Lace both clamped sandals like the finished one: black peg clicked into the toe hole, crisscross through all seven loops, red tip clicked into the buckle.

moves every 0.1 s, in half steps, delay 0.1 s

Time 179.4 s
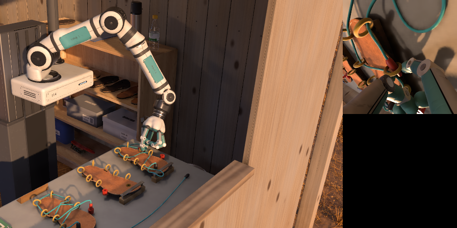C525 R490735648469581450592513463037t500525607i515495648m516522608r484522608l486495647e449602682

Rt500500502i497500499l503501500
Rt500500502i497500499l503501500
Rl503501500
Rt500499499l503501500
Rt500499499l504501499
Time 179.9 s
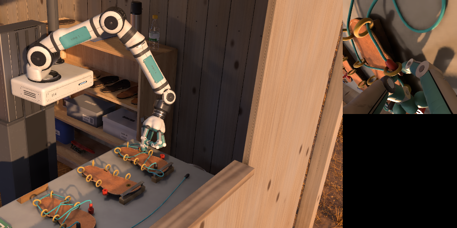C525 R490735648469581450592513463037t500526608i515496648m516522608r484522608l490497647e449602682

Ri497500500l504501499
Rt500500499l504500499
Ri496500499l504500499
Rt500500501l505499498
Ri497500499l505498497
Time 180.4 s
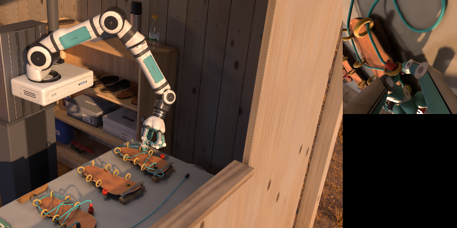C525 R490735648469581450592513463037t500525606i514496649m516522608r484521608l492498647e449602682

R497496500t500500502l503497498
Rt500500502l502496499
Rl501496499
Rt500500498i496500499
Rt500499499l502498499
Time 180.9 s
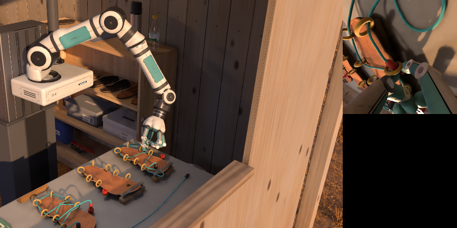C525 R490734648469581450592513463037t500525609i514496649m516522608r484522608l492496647e449602682

Rt500499499l502500499
Rt500500499l503502499
Ri492501496l503504499
Rt500500501l503504499
Ri492500496
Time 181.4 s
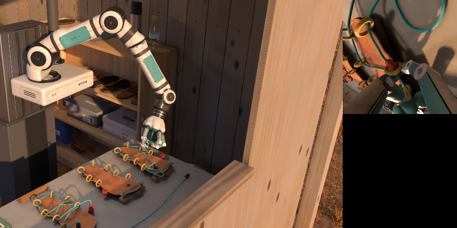C525 R490734648469581450592513463037t500525606i513497649m516522608r484521608l492498647e449602683

Rt500500502i493500497
Rt500500502l503499499
Rl503497499
Rt500500499l503495498
Rl503495499
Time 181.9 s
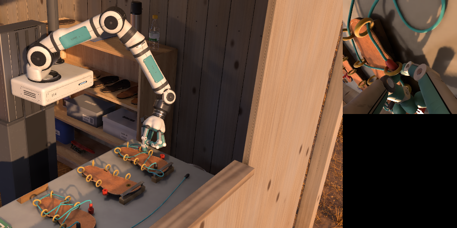C525 R490734648469581450592513463037t500525608i512498648m516522608r484522608l492498647e449602683

Rl502495499
Rt500500499l503497499
hold
hold
R498494497505500489500
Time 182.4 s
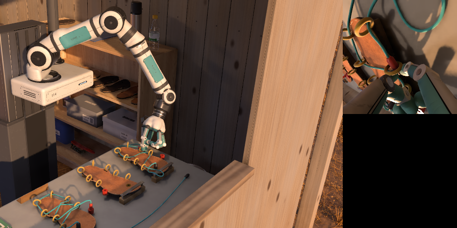C525 R490734648469581450592513463037t500525606i510498648m516522608r484522608l492495647e449602682

R500492493510498476500
R499490491514496471500
R500492493514492471500
R502492496514486475500
R502492499515480480500
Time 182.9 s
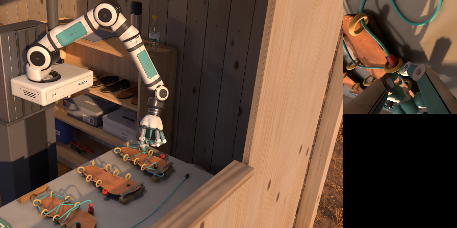C525 R491733646489590457595497468037t500525606i510497648m516522608r484522608l492494647e441591679

R502490499516476481500
R502492499517474483500
R503492500517472486500
R501494502516472489500
R500494503518472490500
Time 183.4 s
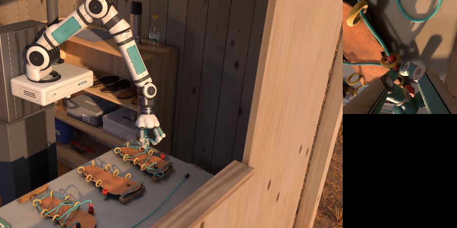C525 R493732647511595471598485489037t500525606i510497648m516522608r484522608l492494647e434584674

R502494503516472491500
R504494499515478494500
R509494499516486499500
R510494498516488499500
R510494498516488499500
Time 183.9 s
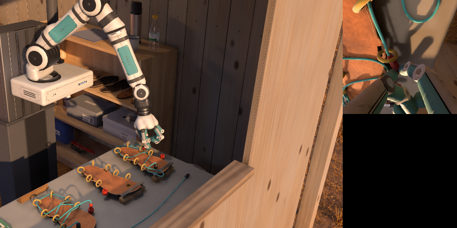C525 R495731648519597487598481505037t500525606i510497648m516522608r484522608l492494647e432583670

R508494497514488500500
R509492499514488500500
R506494501
R501496502504498499500
R498498501
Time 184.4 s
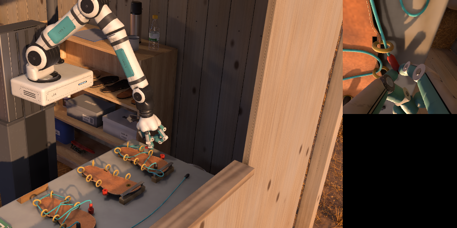C525 R498730648521598500597479512037t500525606i510497648m516522608r484522608l492494647e431583666

hold
R500496497
R511486492500506497500
R525476487499512496500
R533472484497514495500
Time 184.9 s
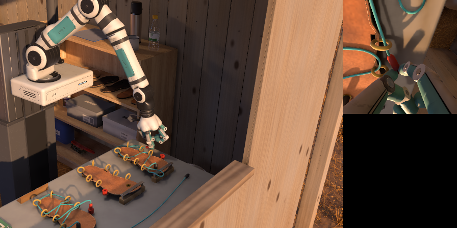C525 R500729647521598501597479510037t500525606i510497648m516522608r484522608l492494647e431583666

R536472485497512495500
R535470483498512497500
R533470481498512497500
R535470480498512497500
R535470480500512497500
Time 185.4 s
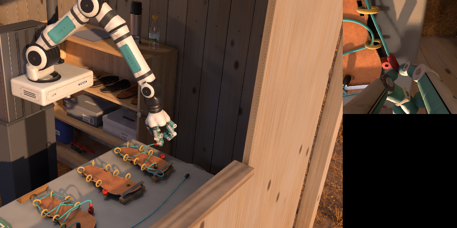C525 R510721642525597495597475498037t500525606i510497648m516522608r484522608l492494647e431583667

R537470479500510497500
R537470476499510498500
R542468476499510498500
R543466477499508498500
R544466479499506498500
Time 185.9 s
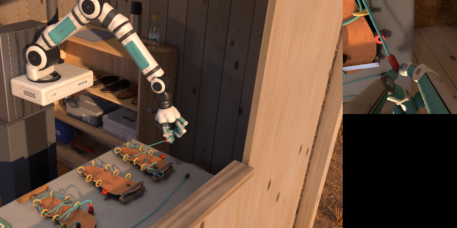C525 R522713636525596493596474489037t500525606i510497648m516522608r484522608l492494647e433585666

R547466479499506498500
R548468481
R550468484
R550468487
R551468489502498499500
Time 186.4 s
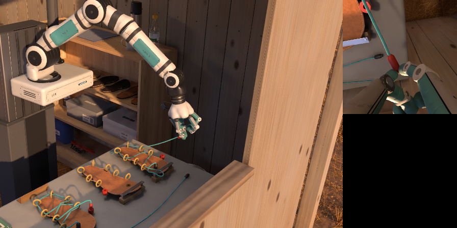C525 R535705631526596491595473486037t500525606i510497648m516522608r484522608l492494647e437590665

R550470492502496499500
R549472493499494498500
R549472493
R543474492500496500500
R525482494
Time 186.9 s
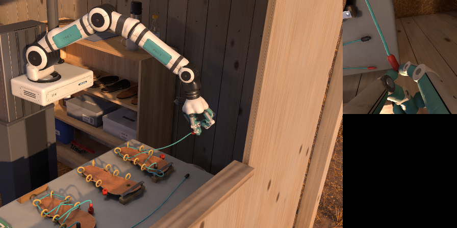C525 R548698629526596492596473489037t500525606i510497648m516522608r484522608l492494647e442597664

hold
R497496500
hold
hold
hold
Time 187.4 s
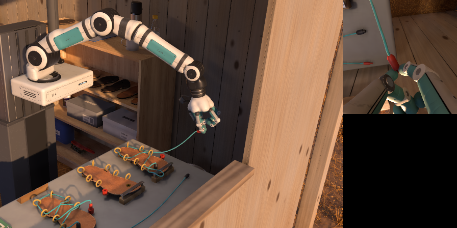C525 R551696629526596493596473490037t500525606i510497648m516522608r484522608l492494647e444600663

R479512537503518505500
R460528572505536511500
R450534589505546514500
R450534582506548513500
R449532570507548510500
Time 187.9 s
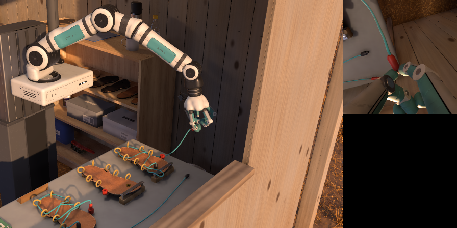C525 R544702643517598490592481465037t500525606i510497648m516522608r484522608l492494647e443596671

R447532554509548509500
R445530541509548509500
R446528531509548509500
R446526521509548506500
R445524512508548504500
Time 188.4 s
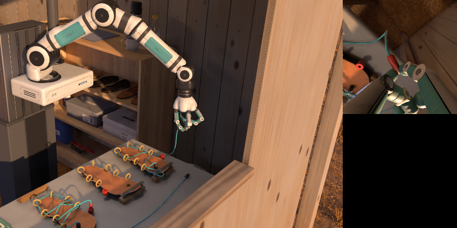C525 R530711656505600492568491427037t500525606i510497648m516522608r484522608l492494647e442592675

R445524505507548503500
R447522501506550501500
R446520496506550501500
R445518492506548501500
R446516486506548501500
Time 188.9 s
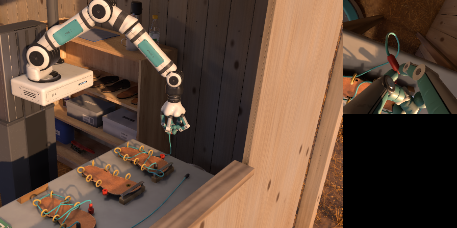C525 R516718657501600497529497404037t500525606i510497648m516522608r484522608l492494647e438588673

R449512482506548501500
R448512478503548500500
R447512476503548500500
R448508475502550499500
R447508474502550499500
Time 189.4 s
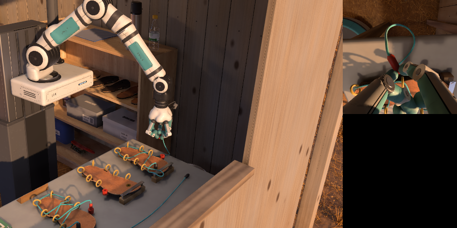C525 R502722652500600501484501401037t500525606i510497648m516522608r484522608l492494647e433584670

R443508471502548499500
R440508471500548500500
R440508471500546500500
R442508473500542500500
R446510475501538502500
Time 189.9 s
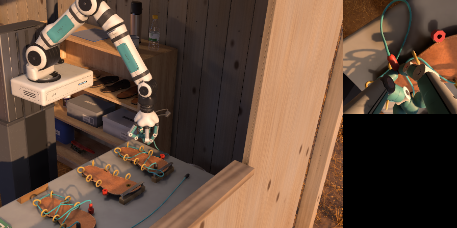C525 R488724644501600501443502418037t500525606i510497648m516522608r484522608l492494647e428580665

R451510478500534503500
R454512483498530504500
R455512488496524505500
R460514492496516505500
R465516495496512505500
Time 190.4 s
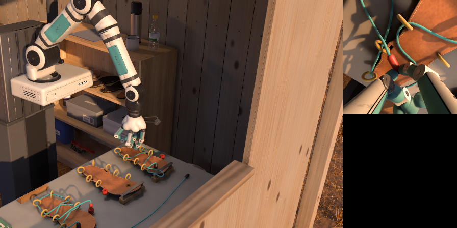C525 R475728640498600500423499436037t500525606i510497648m516522608r484522608l492494647e425579663

R469516497496510505500
R474514498496508505500
R486514500496506508500
R496514501497502510500
R500508500497500507500
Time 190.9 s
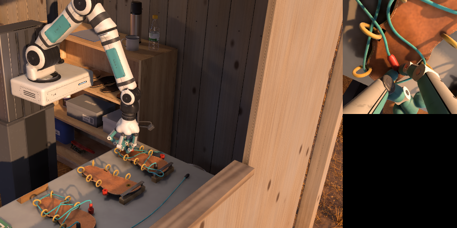C525 R469732639492600496419492443037t500525606i510497648m516522608r484522608l492494647e428582662

hold
Rl501507499
Rt500500501l503507498
Rl505508497
Rt500500502i503499500l496500500
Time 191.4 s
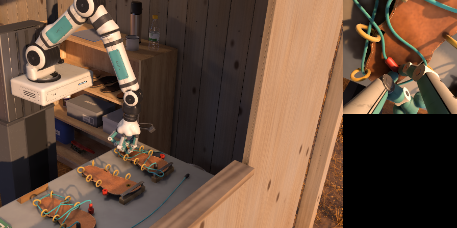C525 R470733639490599496419490443037t500525606i509497647m516522608r484522608l491498648e429582662

Rt500500502l497497501
Ri503498500l498493500
Rt500500499i503498500l498494500
Rt500499499i503499501l497497500
Ri503499500l496500500
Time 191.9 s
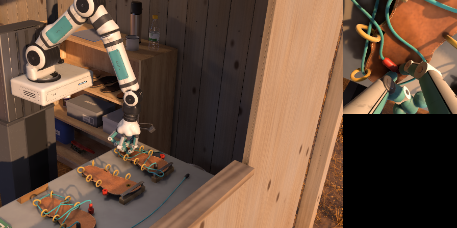C525 R470733639490599496419490443037t500526607i512496647m516522608r484522608l489494647e429582662

Rt500500499l497501500
Ri504499500
Rt500500501i502500500
hold
Rt500500502
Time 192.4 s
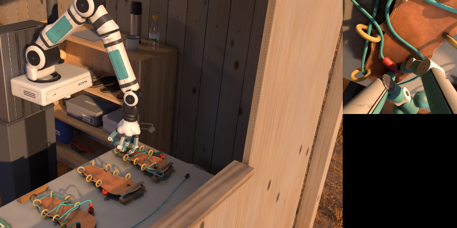C525 R470733639490599496419490443037t500525607i515495647m516522608r484522608l485494647e429582662

Rt500500502
Rl499501500
R500498503502500499500t500500499
R506498505502498496500t500499499
R512496511504498492500
R515494511503498490500t500500499
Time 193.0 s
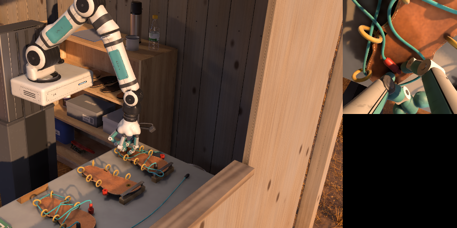C525 R470733640491600496419491442037t500525607i516495647m516522608r484522608l485495647e429582662

R515494511503498490500
R514496512505498489500t500501500
R512498511504498492500t500500501
R506502505t500500502
R500506503502500499500
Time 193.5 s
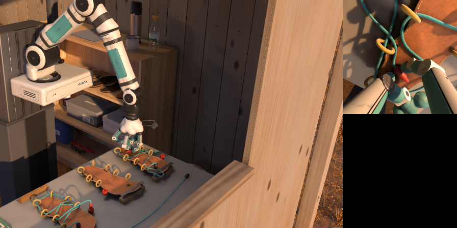C525 R475732643500600500420499440037t500526607i516495647m516522608r484522608l484495647e428581663

hold
Rt500500499
Rt500499499
hold
Rt500500499i496501500l504501500
hold
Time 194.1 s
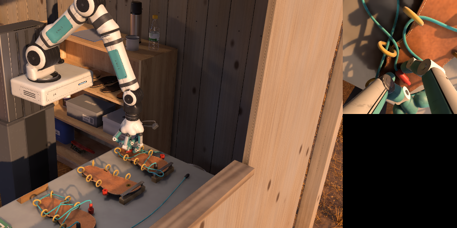C525 R475733644500600500420500440037t500525607i515495647m516522608r484522608l485495647e428582663

Rt500500501
Ri496501500l504501500
Rt500500502
Rt500500502i496501500l504501500
hold
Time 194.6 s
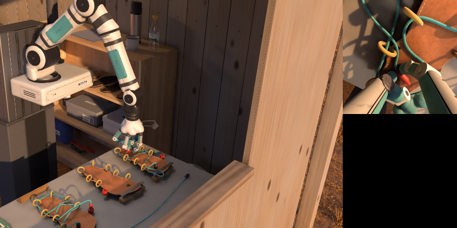C525 R475733644500600500420500440037t500525608i512496649m516522608r484522608l488497649e428582663

Rt500500499i496501499l505501499
Ri494501497l507501497
Ri492501496l508501496
Rt500500499l508501496
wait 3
R496498498
R496492498
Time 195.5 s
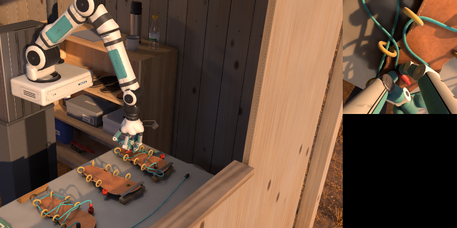C525 R475733644500600500420500440037t500525606i511497648m516522608r484522608l489497649e428582663

R497490500
R497492500
hold
hold
hold
R508496490504480495500
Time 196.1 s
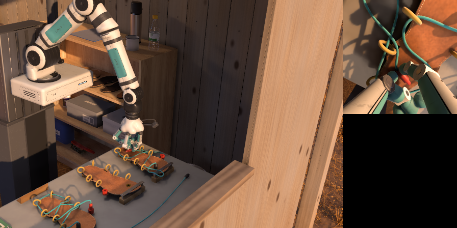C525 R475732644500600500420500440037t500525606i511497648m516522608r484522608l489497649e427581663

R516494481508460490500
R516494477509452489500
R512496479510452490500
R508496480510450493500
R505496482508450494500
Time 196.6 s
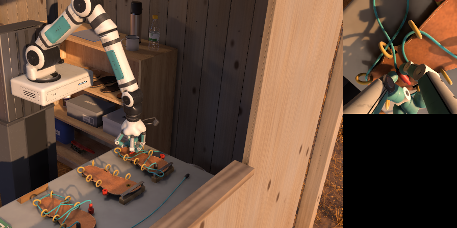C525 R479731640505600508443509419037t500525606i511497648m516522608r484522608l489497649e427582659

R500496483508450494500
R497496485508450497500
R496496483506450498500
R496496483506450498500
R495496482506450498500
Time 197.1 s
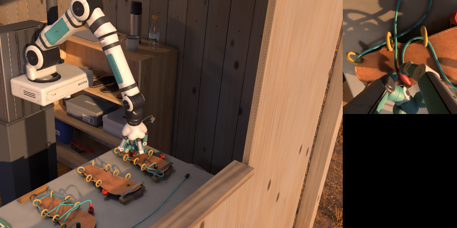C525 R480730636503599517485517403037t500525606i511497648m516522608r484522608l489497649e427585654

R493498483507450500500
R495498482506450501500
R496496481506450501500
R496496481506450501500
R496496481504454502500
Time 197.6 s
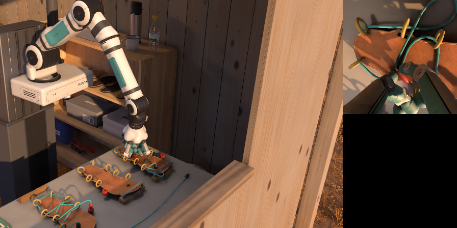C525 R478730630493597522535523409037t500525606i511497648m516522608r484522608l489497649e429589650

R496498488502472503500
R498498497501490502500
hold
hold
R496502498496496491500
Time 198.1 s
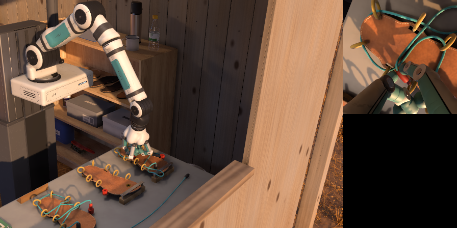C525 R478729628488597522550525417037t500525606i511497648m516522608r484522608l489497649e430591650

R495504493492492481500
R494504492492490479500
R494506492494490477500
R496506491498490472500
R496506491501490470500
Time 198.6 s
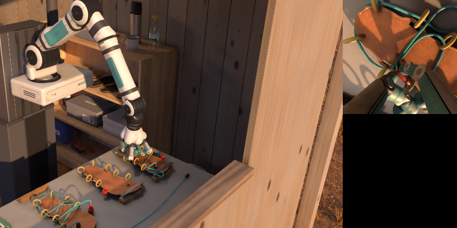C525 R478731627501599517558513420037t500525606i511497648m516522608r484522608l489497649e427587650

R495504489504488468500
R496504488507488468500
R498504487512488472500
R500504486516490477500
R502502486518490477500
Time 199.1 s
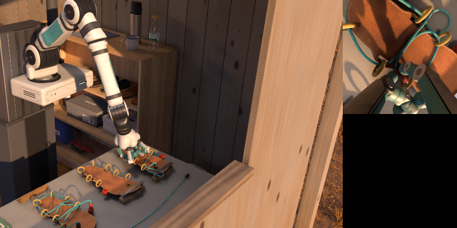C525 R478733624527593525568500427037t500525606i511497648m516522608r484522608l489497649e422588642

R502502489518490480500
R501500492512494486500
hold
hold
hold
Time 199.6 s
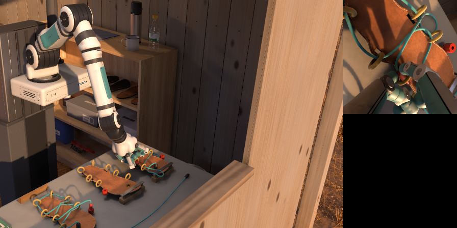C525 R479733622536586536572499430037t500525606i511497648m516522608r484522608l489497649e421591637

hold
hold
R498500501
hold
hold
Rt500500502i503499500l497499500
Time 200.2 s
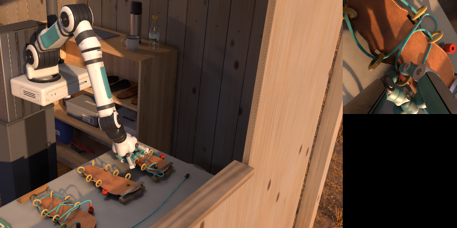C525 R479733622535586536572499430037t500525606i511497648m516522608r484522608l489497649e421591637

hold
Rt500500502i503499500l497499500
Ri503499501l497499501
Rt500499499i501499500l499499500
Rt500499499i501499499l498499500
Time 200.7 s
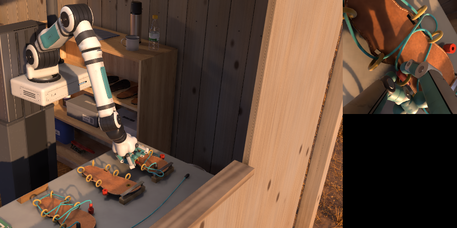C525 R479733622535586536572499430037t500526608i515496649m516522608r484522608l486496649e421591637

Ri502499500l497499500
Rt500500499i502499500
Ri501500499l498499500
Rt500500501l500500499
Rl500500499
